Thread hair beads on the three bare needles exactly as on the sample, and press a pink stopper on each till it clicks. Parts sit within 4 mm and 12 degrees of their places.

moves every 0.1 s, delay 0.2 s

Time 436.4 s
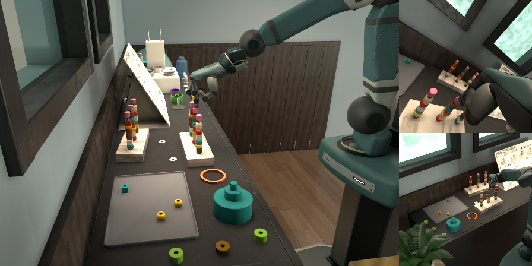C523 R499575479478597494404480522000t521544580i518546624m506544574e619495471

R503481486500497500500i500501500
R504489475500494500500
R505497468500493500500i500501500
R505504471500493499500i500501500
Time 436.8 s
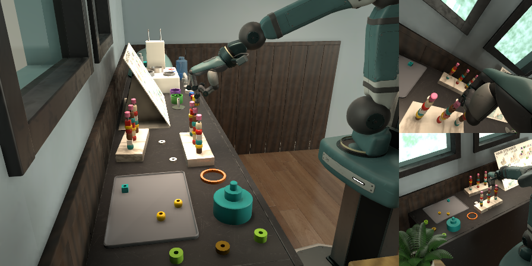C523 R500570476481598493404482519000t521543580i518545623m506544574e622495471

R504507478500495500500
R502509487i500501500
R501509495
R500509499
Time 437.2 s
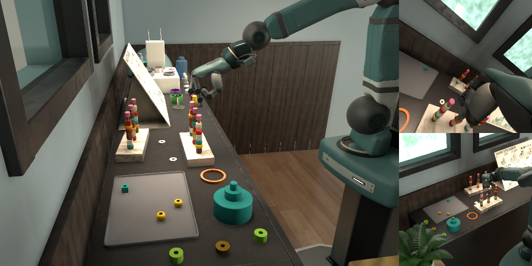C523 R502571465482598492402482510000t521543581i518544623m506544574e623495471

R500509499
R500509499
R500509500
R501512500500500499500
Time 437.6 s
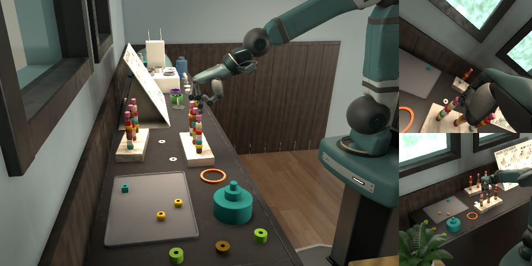C523 R502574464481598491402482510000t521543581i518544623m506544574e622495471

R501514500i499503501
hold
Ri499504501
R500514501
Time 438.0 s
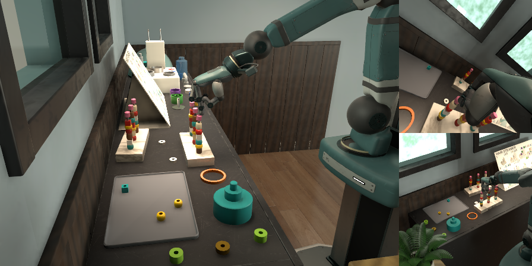C523 R502575463480598491402481510000t521543581i518543623m506544574e622495471

Ri499505502
R500513501
R499508501i499506502
R499502501i498507502
R499495501i498508502
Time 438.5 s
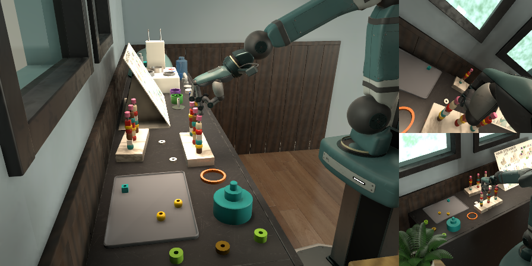C523 R502575463480598491402481510000t521543581i518544623m506544574e622495471

R498489501501499499500
R497488500503497495500i499504501
R496491498505494491500i500502501
R495494497506492489500
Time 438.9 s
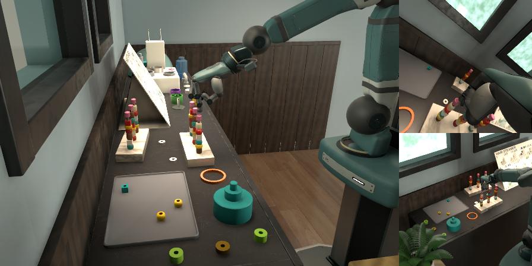C523 R502572463483598492402484508000t521544580i517547624m506544574e622495471

R495494498506492489500i500501500
R497496499504495493500i500499500
R499499499
hold
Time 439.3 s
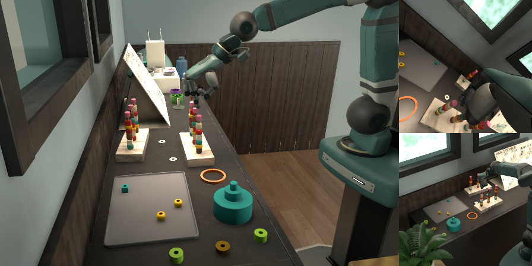C523 R501569463499600500400499497000t521544580i517548625m506544574e616495470

hold
hold
Rt500501508i499509502
Rt498492529i498527504
Rt495468542i497545502
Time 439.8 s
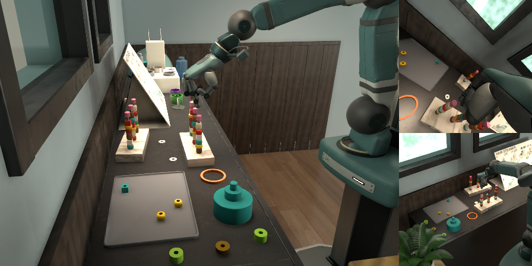C523 R501569463500600500400500496000t521544581i517548625m506544574e615495470

Rt495449533i499546497
Rt496455514i500531495
Rt499472499
Rt499489497
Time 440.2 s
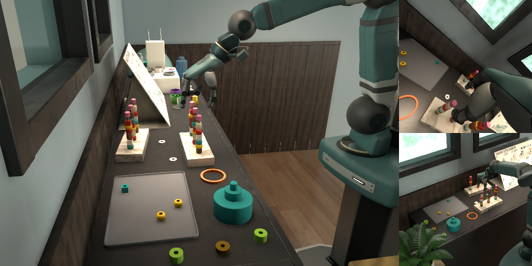C523 R501569463500600500400500496050t516506626i515597626m506544574e615495470

hold
hold
Rt500499500
hold
Rt500502501i500499500
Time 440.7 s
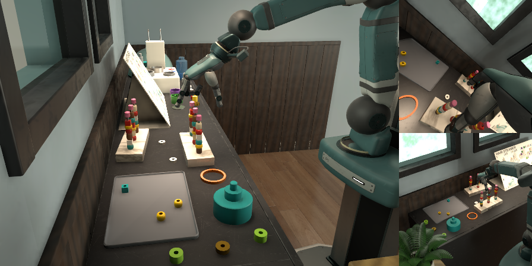C523 R501569463500600500400500496072t515488623i515605624m506544574e615495470

Rt500517502i500489502
Ri500488501
Ri500485501
Rt500508499i500488500
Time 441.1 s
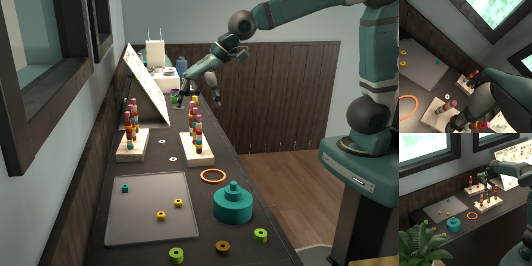C523 R501569463500600500400500496059t515497625i515598625m506544574e615495470

Rt500510499i500488500
Rt500512500i500489500
Rt500512500i500488500
Rt500510500i500488500
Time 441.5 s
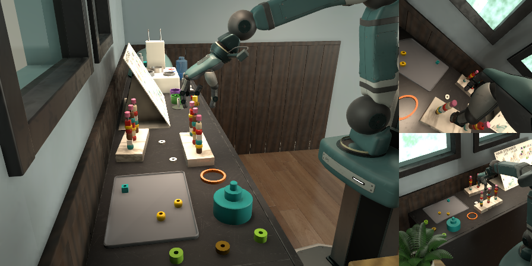C523 R501569463500600500400500496038t515511624i515582625m506544574e615495470

Rt500509500i500492500
Rt500508500i500494500
Rt500500499i500496499
Rt501504499i501491498m500500498
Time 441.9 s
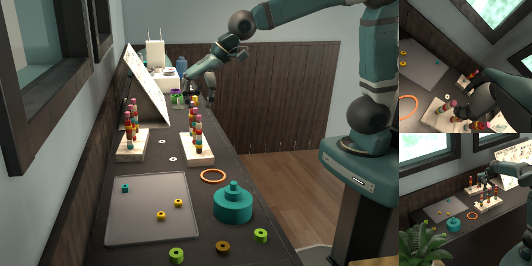C523 R501569463500600500400500496019t515523624i515569626m506544574e615495470

Rt500501500i500498500m501500500
Rt500505500i500496500m500500499
Rt501508499i501494499m500500497
Rt500501500i499500500m500500501
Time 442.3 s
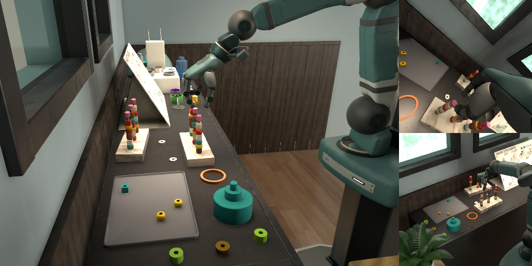C523 R501569463500600500400500496013t515526624i516564625m507544573e615495470

R500503500t500498501i499505501m500500502
R500508500
R500512500
R500512500
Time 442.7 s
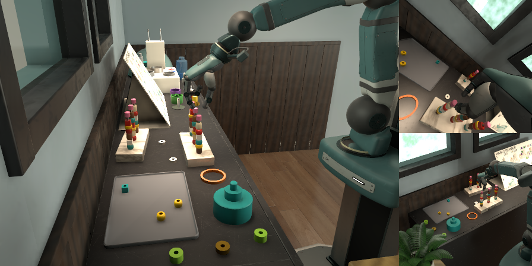C523 R501570463500600500400500496011t515528624i515564625m507543574e615495470

R500512500
R500512500
R500509500
hold
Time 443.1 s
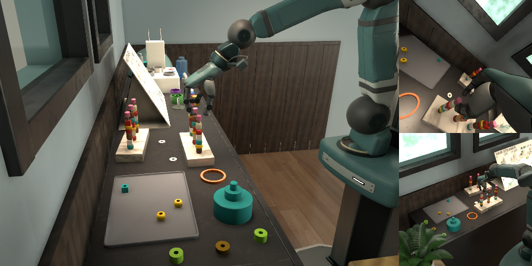C523 R501576463500600500400500496013t515527625i515566626m506544574e614495470

hold
Rt500507500i501494500
hold
Rt500506500i501494500
Rt500506500i500494500
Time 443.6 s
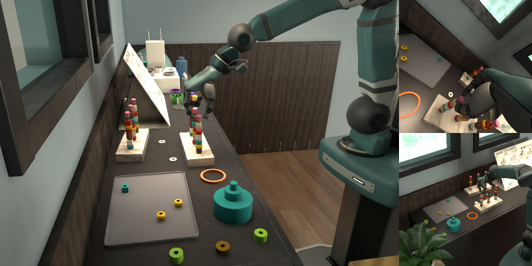C523 R501577463500600500400500496011t515529625i515565626m506544574e613496470

Rt500502499i500498499
Rt500506498i500495498m500500499
Rt501510497i502491497m500500497
Rt501512496i502490496
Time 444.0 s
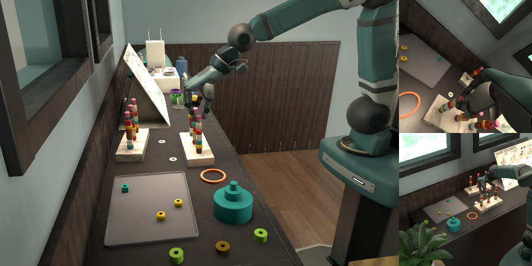C523 R501577463500600500400500496004t515533625i516560626m506544574e613496470

Rm500500497
R499499500i501490497m500500497
R499498500m500500497
R500497500m500500497
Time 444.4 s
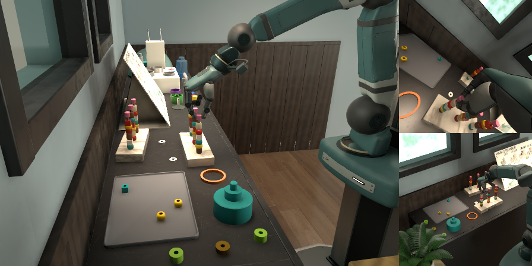C523 R501577463500600500400500496002t515534624i516558625m506544571e613496470

R500497500
R500499500m500500497
R500502500t501508498i501493498m500500498
Rt500502499i500498499m500500501
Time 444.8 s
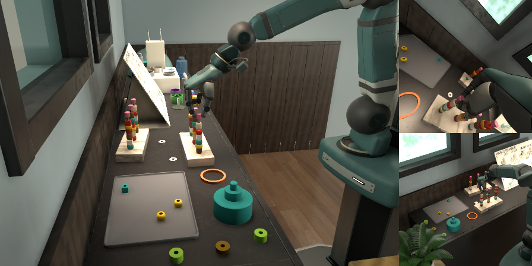C523 R501576463500600500400500496002t515535624i516558625m507544567e613496470

Rt500499500i500501500
Rt500497500i500503500
Rt500495500i499506500m500500501
Rt500493500i499507500m500500502
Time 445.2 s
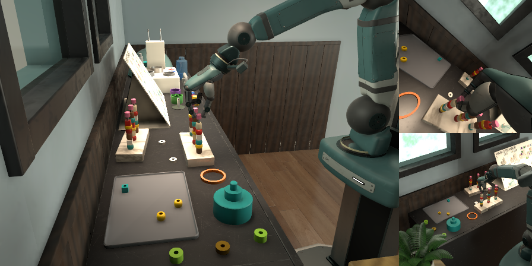C523 R501577463500600500400500496004t515533624i516560626m507544567e613496470

Rt501496500i500505500
Ri500502500m500500502
Rm500500502
Rm500500502
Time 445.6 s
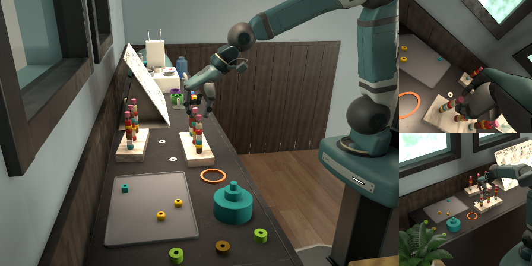C523 R501577463500600500400500496013t515527624i515566626m507544569e613496470

Rm500500502
Rm499500502
Rm499500502
R500499500t500493500i500507500m500500502
R500496500500500502500t500485500i500515500
R501493500499500505500
R502491500499501506500
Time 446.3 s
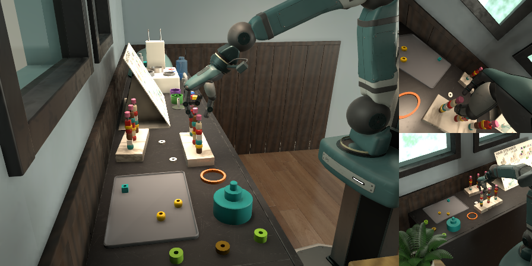C523 R501576463499600500400499496019t515523624i515571626m506544574e613496470

R501491501498502506500
R502492502497504506500
R503492502495506506500
R504491502494507506500
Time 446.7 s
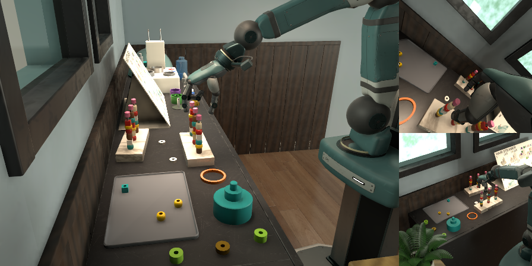C523 R501573463490600498400490499036t515512624i515581626m506544574e618495470

R503492502494506505500
R502496502
R500499501499501501500
hold
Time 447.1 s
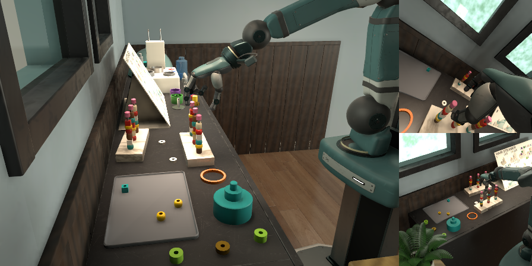C523 R502569463482598491402483509036t515512624i515581626m506544574e623495471

hold
Ri500501500
Rt519505501i500511499m499500508
Rt543530493i504534492m498513535
Rt552554477i507548482m497559550
